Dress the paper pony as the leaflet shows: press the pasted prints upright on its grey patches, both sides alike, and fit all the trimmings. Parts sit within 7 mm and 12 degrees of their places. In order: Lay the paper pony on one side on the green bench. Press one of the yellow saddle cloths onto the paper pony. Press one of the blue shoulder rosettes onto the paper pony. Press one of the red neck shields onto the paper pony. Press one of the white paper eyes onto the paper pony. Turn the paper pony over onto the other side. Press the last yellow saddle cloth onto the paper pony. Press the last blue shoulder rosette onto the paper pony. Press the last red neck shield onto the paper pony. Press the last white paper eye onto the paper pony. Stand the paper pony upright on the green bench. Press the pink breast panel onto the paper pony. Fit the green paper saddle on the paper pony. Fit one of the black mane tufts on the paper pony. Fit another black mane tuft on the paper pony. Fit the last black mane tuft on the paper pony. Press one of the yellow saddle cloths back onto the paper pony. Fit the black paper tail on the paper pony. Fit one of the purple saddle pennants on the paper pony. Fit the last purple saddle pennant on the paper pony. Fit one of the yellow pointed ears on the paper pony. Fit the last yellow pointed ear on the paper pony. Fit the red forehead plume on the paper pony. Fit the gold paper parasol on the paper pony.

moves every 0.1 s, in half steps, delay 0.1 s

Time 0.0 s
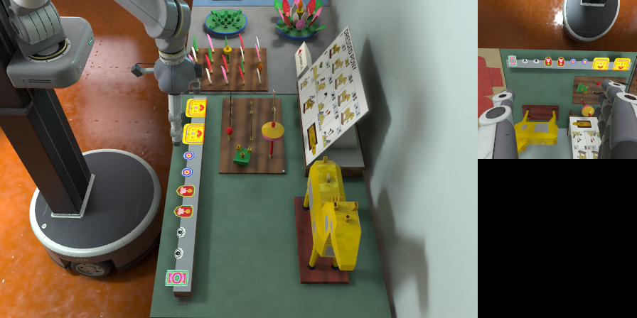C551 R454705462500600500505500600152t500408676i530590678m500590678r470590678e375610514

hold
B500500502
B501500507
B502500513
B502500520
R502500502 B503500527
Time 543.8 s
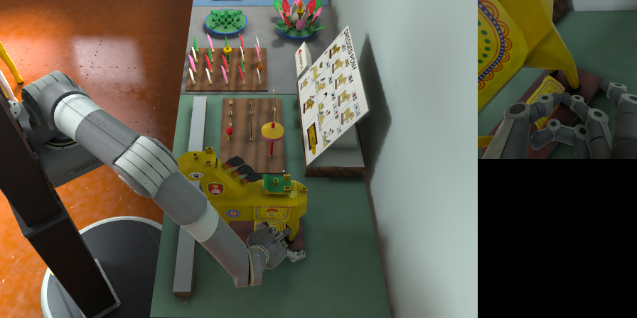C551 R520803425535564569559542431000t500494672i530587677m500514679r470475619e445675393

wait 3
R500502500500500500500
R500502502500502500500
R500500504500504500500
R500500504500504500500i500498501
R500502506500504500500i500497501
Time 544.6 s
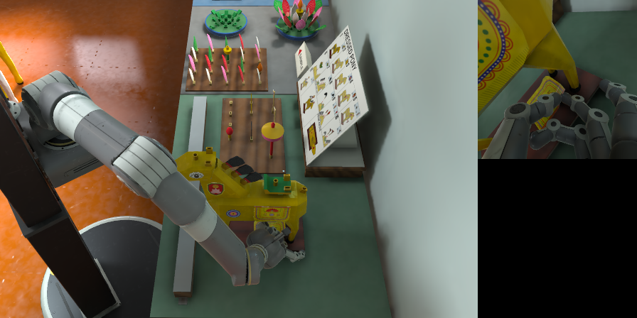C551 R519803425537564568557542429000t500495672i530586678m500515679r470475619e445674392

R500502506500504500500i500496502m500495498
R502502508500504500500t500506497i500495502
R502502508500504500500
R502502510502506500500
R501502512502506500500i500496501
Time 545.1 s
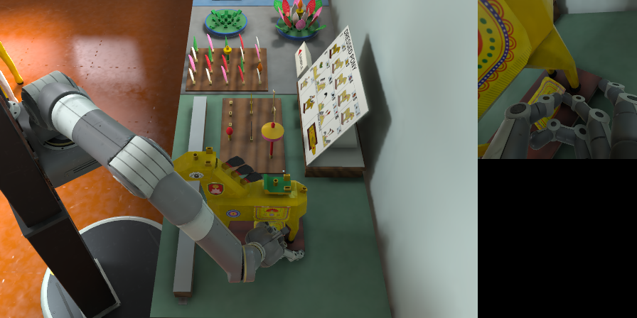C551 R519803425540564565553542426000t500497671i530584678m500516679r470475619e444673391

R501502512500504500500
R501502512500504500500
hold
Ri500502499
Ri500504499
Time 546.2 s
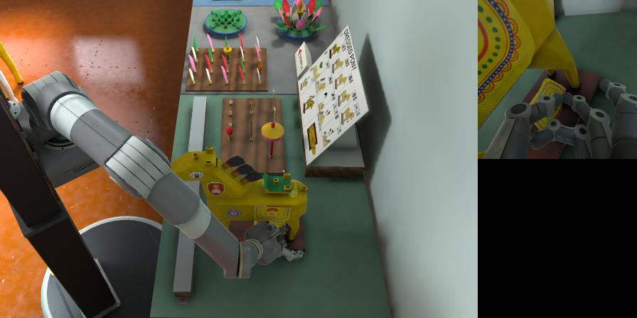C551 R519803427543564564550542424000t500497671i530586678m500517679r470475619e442672390

Rt500494500m500496500
Rt500493501m500495500
Rt500492501m500495499
Rt500492502m500493498
Rt500492501m500493497
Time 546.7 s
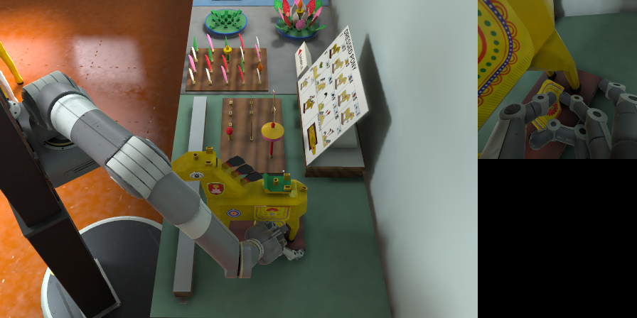C551 R520803427543564564550542424004t500485674i530585678m500513679r470475619e442672390

Rt500492501m500494497
Ri500499501m500498499
Ri500498501m500503501
Ri500496502m500507503
Ri500495502m500507503
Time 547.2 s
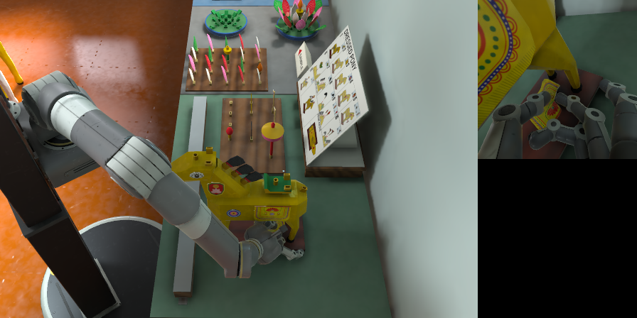C551 R520803427543564564550542424007t500476675i530586678m500506676r470475619e442672390

Rt500504502i500500501m500504501
Rt500506500i500502500m500496498
Rt500507500i500504499m500493497
Rt500509498i500506498m500493497
Rt500508498i500508497m500493497
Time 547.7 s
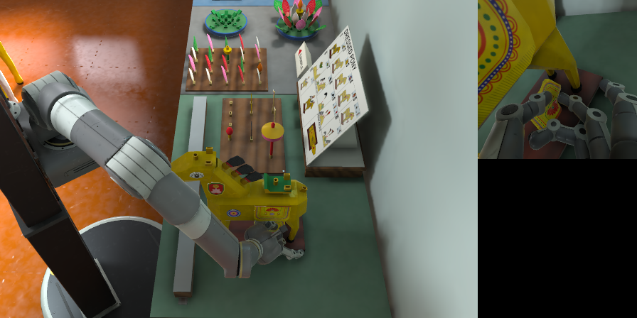C551 R520803427543564564550542424005t500480676i530587678m500508676r470475619e442672390

Rt500508498i500506498m500494497
Rt500508498m500494497
Rt500507499
hold
hold
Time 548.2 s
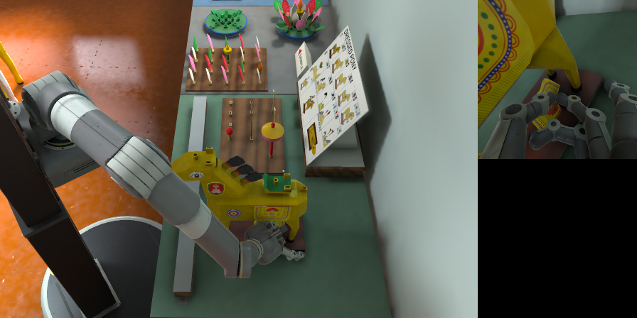C551 R520803427543564564550542425000t500486675i530595676m500507676r470475619e443673390

Rt500511496
hold
hold
Rt500508496m500491496
Rm500490496
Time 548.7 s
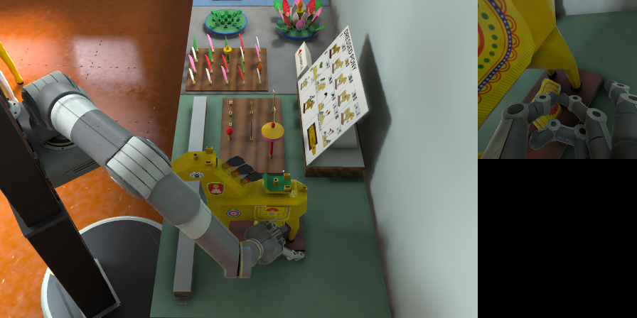C551 R520803427543564564550542425000t500489675i530595676m500508676r470475619e443673390

hold
hold
hold
hold
R502498500
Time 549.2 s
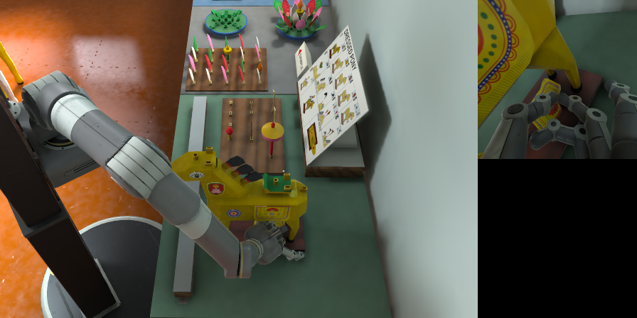C551 R520803427543564564550542425000t500489675i530595676m500508676r470475619e443673390

R502496498
R502494498
R502494498
R500494498
R502494498
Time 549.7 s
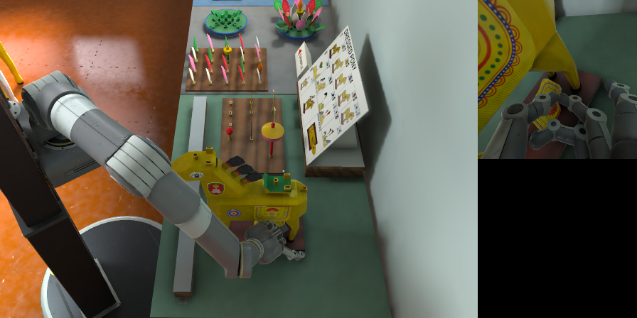C551 R520802427543564564550542425000t500489675i530595676m500508676r470475619e443672390

R502496498
hold
hold
R498496500500500492500
R494494500501500484500
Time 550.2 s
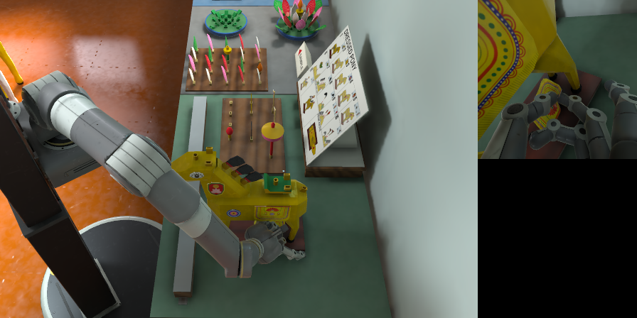C551 R520801427543564564551542425000t500488675i530595676m500508676r470475619e442671391

R490494500499500480500
R490494502499500480500
R492492502501500480500
R492492500501500478500
R490494500499500478500
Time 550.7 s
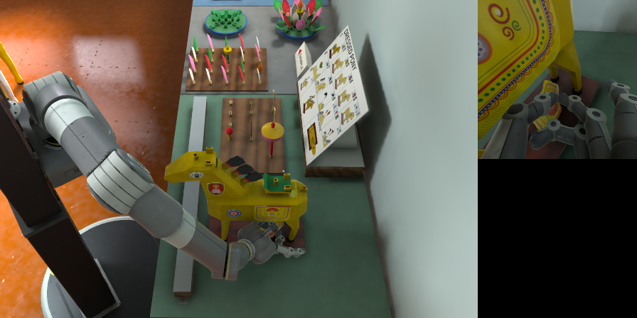C551 R518799427553556564557532425000t500489674i530595676m500508676r470475619e433675381

R488494499499500480500
R490496502501500480500
R490496502501500478500
R490496500501500480500e463532478
R490496500501500480500e480522489
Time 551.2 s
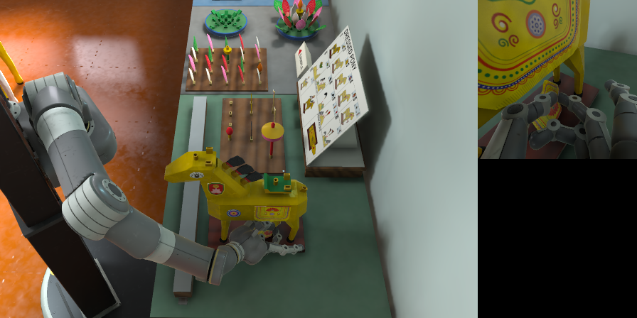C551 R516798427563544564563520425000t500489674i530595676m500508676r470475619e420683373

R490496502501500482500e482518491
R490498502501500484500e478524489
R490498500501500484500e484520489
R492498500501500486500e490514496
hold
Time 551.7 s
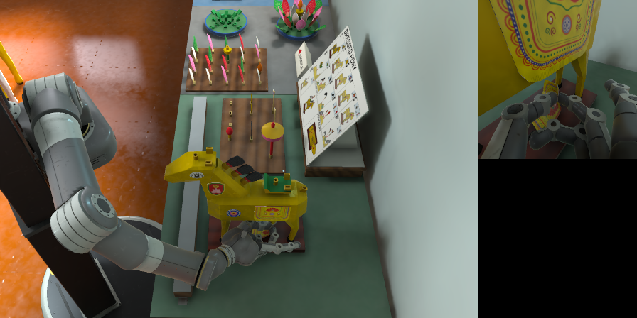C551 R513796427569533564565509425000t500489674i530595676m500508676r470475619e415689370

R500498500500500498500
hold
hold
R501498486e510490504
R499494470e524476511
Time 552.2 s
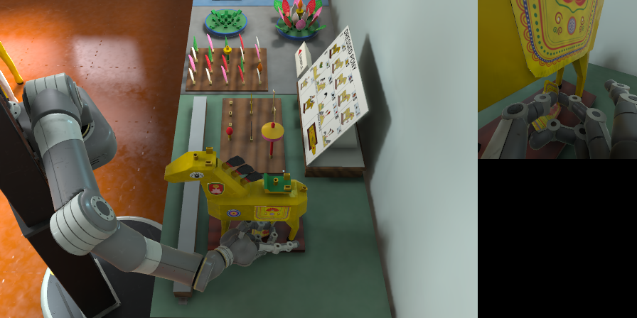C551 R513796427570531564565507425000t500489674i530595676m500508676r470475619e414690369

R502490460e531470515
R504488456e529474515
R504484452e514478509
R504478450e500480502
R504470450e494476500
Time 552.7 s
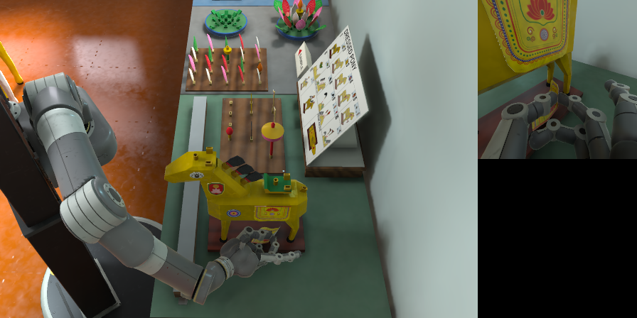C551 R513793416570531564565507425000t500489674i530595676m500508676r470475619e420683373

R504464450e498474502
R504460452e496472502
R506454456
R506450460
R504452464
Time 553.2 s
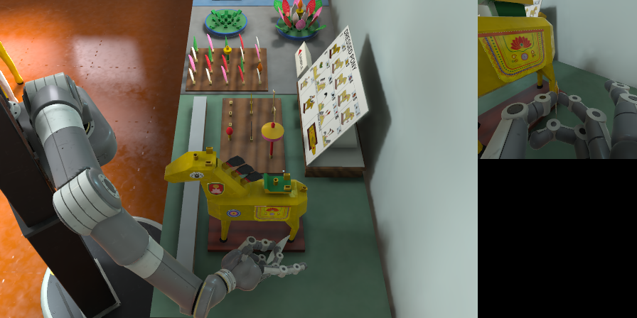C551 R515783403570531564565507425000t500489674i530595676m500508676r470475619e419676373

R503462470
R503472478
R503486488
hold
hold
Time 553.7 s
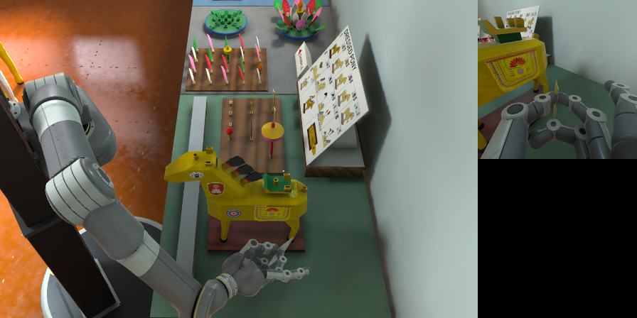C551 R516774395570531564565507425000t500489674i530595676m500508676r470475619e418669374

hold
Ri500508496
hold
Ri500508496
Ri500507496
Ri500507496
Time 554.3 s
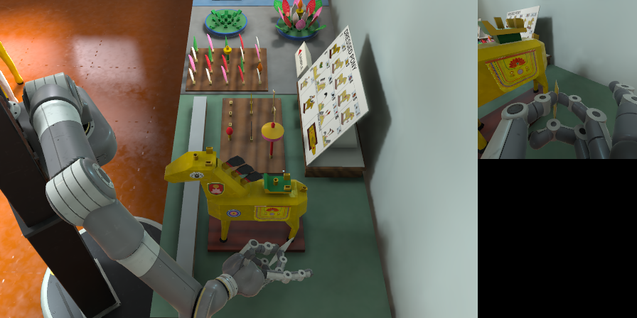C551 R516774395570531564565507425000t500489674i530602672m500508676r470475619e418670374

Ri500507496
Ri500507495
Ri500507495
hold
hold
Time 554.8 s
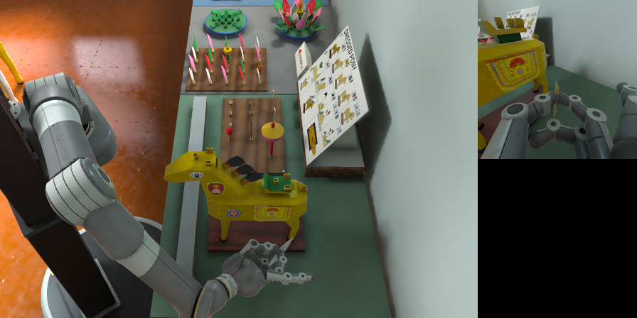C551 R516774395570531564565507425000t500489674i530612666m500508676r470475619e418670374

R504470504498496502500
R510440508494494504500
R516416511492490504500
R517402515492488506500
R519396517492488506500
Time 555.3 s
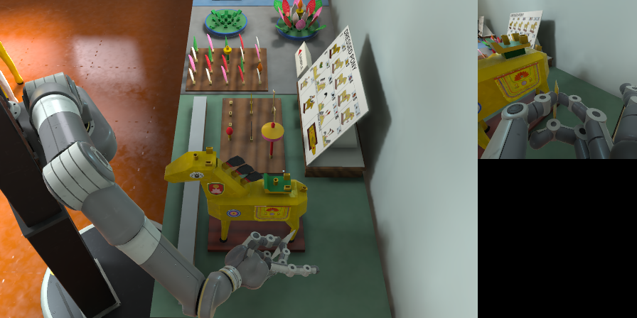C551 R518763397567535566568506427000t500489674i530615664m500508676r470475619e419659378

R519396519490488506500
R519398521488486505500
R519396523488486505500
R519398527488488505500
R519398531486488505500
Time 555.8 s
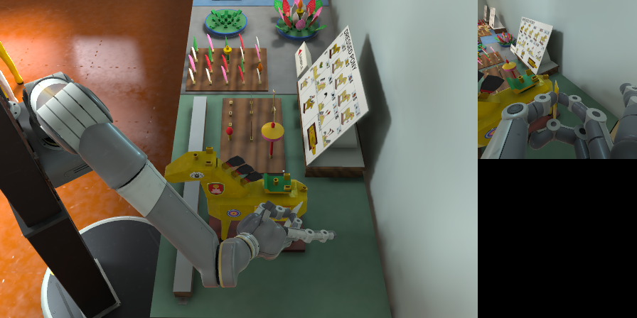C551 R522734402557545568576502435000t500489674i530615664m500508676r470475619e421636392

R519400533484488505500
R520402537482488505500
R520404543480488505500
R518406551478488505500
R515410559474490505500
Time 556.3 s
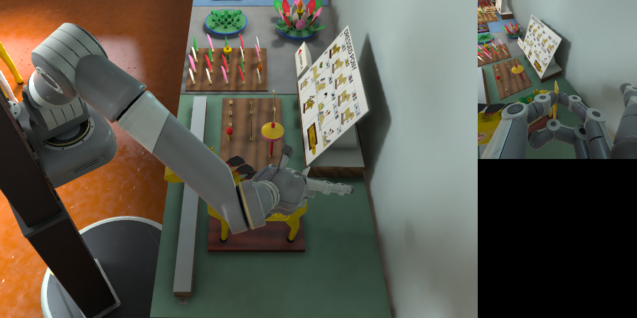C551 R527707412548559565582496443000t500489674i530615664m500508676r470475619e420619410

R515416567470492505500
R513428575468494505500
R508442582466498504500
R500462584464500504500
R494480586464504504500
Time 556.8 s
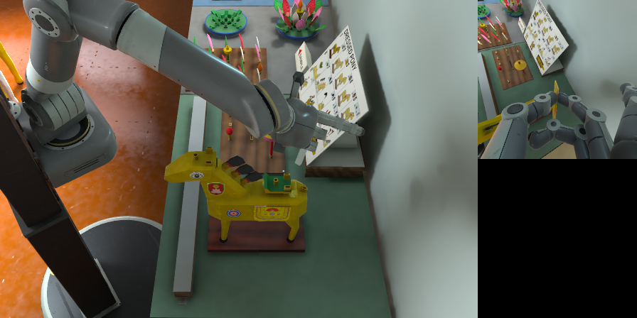C551 R531687431541578548586485451000t500489674i530615664m500508676r470475619e414606433

R490500588464508504500
R484516587464512504500
R476534585466516504500
R470550581470518505500
R469560573474520503500
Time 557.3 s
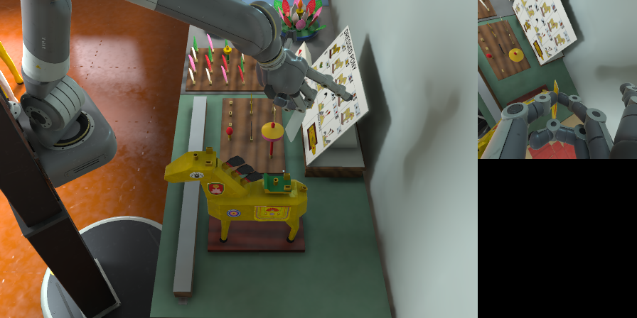C551 R527689453540590516582472451000t500489674i530615664m500508676r470475619e405599452

R467566565476522503500
R461574560478524503500
R457580556480528505500
R456586550484530505500
R454588544486530503500e539514532
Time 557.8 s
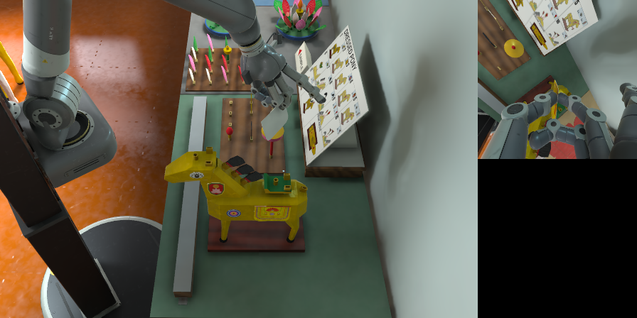C551 R517707470537592488571463441000t500489674i530615664m500508676r470475619e405598462

R450590538488532503500
R449588532492532506500
R449588530494532506500
R449588524496534504500
R445590520498536504500
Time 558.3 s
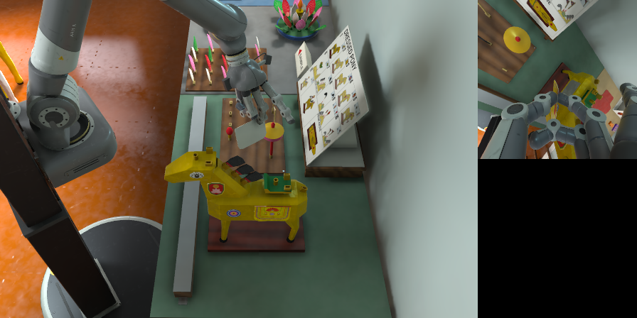C551 R503731480527591469553459426000t500489674i530615664m500508676r470475619e416603472

R443588515500536504500
R445584512502536502500
R446582508502536502500
R444580505504536502500e539534522
R448576504506534502500
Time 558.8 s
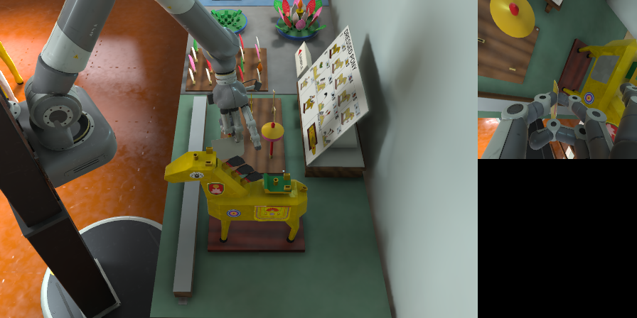C551 R488755484513592462526460412000t500489674i530615664m500508676r470475619e427612483

R452568498508530502500
R458556498508526502500
R468542499506520500500
R478530499504514500500
R486516499502508502500
